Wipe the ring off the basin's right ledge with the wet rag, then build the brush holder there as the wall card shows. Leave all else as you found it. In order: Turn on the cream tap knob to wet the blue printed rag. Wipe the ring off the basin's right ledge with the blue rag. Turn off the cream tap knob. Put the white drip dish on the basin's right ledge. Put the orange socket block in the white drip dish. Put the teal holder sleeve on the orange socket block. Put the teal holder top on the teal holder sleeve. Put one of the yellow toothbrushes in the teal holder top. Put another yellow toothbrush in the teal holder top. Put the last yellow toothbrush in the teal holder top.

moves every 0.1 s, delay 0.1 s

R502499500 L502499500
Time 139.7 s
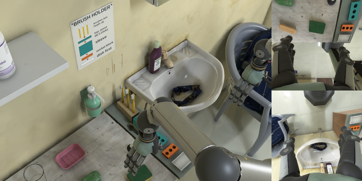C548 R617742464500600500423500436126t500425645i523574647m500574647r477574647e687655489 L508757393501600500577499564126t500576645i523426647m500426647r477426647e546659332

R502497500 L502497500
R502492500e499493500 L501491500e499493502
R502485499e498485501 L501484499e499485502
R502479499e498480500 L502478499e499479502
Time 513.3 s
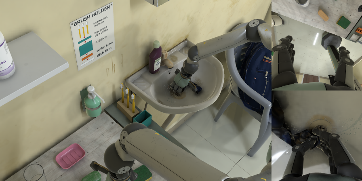C548 R558816533486597521429505430001t500493645i523497644m500512648r477500644e629702517 L488726343501600501551499586126t500576645i523426647m500426647r477426647e544628297

hold
hold
hold
hold
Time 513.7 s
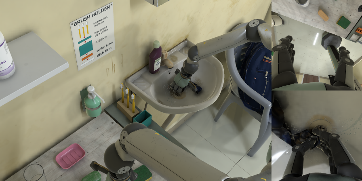C548 R558816533486597521429505430001t500493645i523497644m500512648r477500644e629702517 L488726343501600501551499586126t500576645i523426647m500426647r477426647e544628297

hold
R501493500
R501485500499500500500
R504473501498500500500
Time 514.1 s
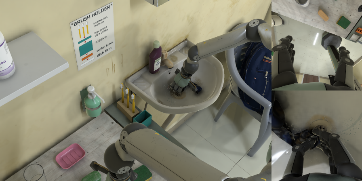C548 R558815533486597521429505430001t500494645i523497644m500512648r477500644e630702518 L488726343501600501551499586126t500576645i523426647m500426647r477426647e544628297

R508462502497500500500
R512454504496499500500
R515450508494499500500
R514450514493499500500m500486495e521475507
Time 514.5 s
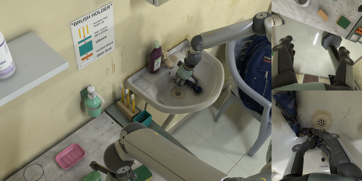C548 R561801534486598517429502429000t500494645i523497644m500512649r477499644e637694521 L488726343501600501551499586126t500576645i523426647m500426647r477426647e544628297

R511452520492499500500e513477505
R505457529492499500500e502479502
R499465535493499500500e491486497
R489477537493500501500e473490495
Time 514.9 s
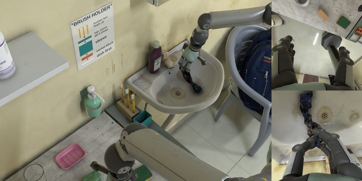C548 R565780543485599506430494428000t500494645i523497644m500512649r477499644e644684524 L488726343501600501551499586126t500576645i523426647m500426647r477426647e544628297

R483492536493500500500e453495486
R481498535495499500500e443499481
R484503528497499500500e444508476
R489507521498500500500e448516473
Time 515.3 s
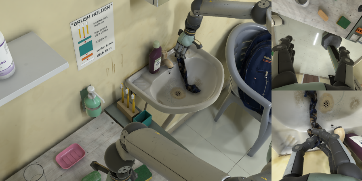C548 R559775559485599495431486429000t500494645i523497644m500512649r477499644e628681519 L488726343501600501551499586126t500576645i523426647m500426647r477426647e544628297

R493508514
R498508507
R502508503
R503504501
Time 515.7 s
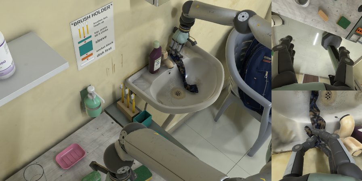C548 R555779565485599493431485429000t500494645i523497644m500512649r477499644e612687511 L488726343501600501551499586126t500576645i523426647m500426647r477426647e544628297

hold
R502500499
hold
hold
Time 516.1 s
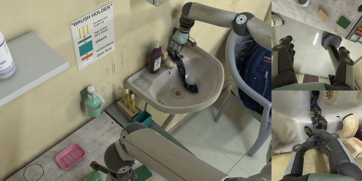C548 R555780566485599493431485429000t500494645i523497644m500512649r477499644e611689510 L488726343501600501551499586126t500576645i523426647m500426647r477426647e544628297

R502499498500500501500
R503499498
hold
hold
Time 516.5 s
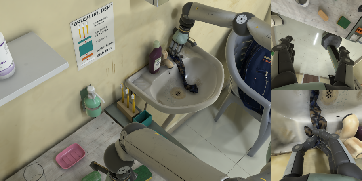C548 R555780566484599493431484429000t500494645i523497644m500512649r477499644e612689510 L488726343501600501551499586126t500576645i523426647m500426647r477426647e544628297

hold
hold
hold
hold
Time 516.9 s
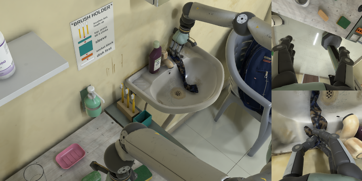C548 R555780566484599493431484429000t500494645i523497644m500512649r477499644e612689510 L488726343501600501551499586126t500576645i523426647m500426647r477426647e544628297

hold
R502500498
R501502494
R499505490500500501500
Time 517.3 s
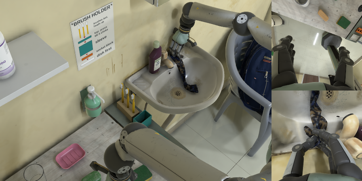C548 R555780566484599493431484429000t500494645i523497644m500512649r477499644e612689510 L488726343501600501551499586126t500576645i523426647m500426647r477426647e544628297

R495506487
R494505487
R501505495
R510505505
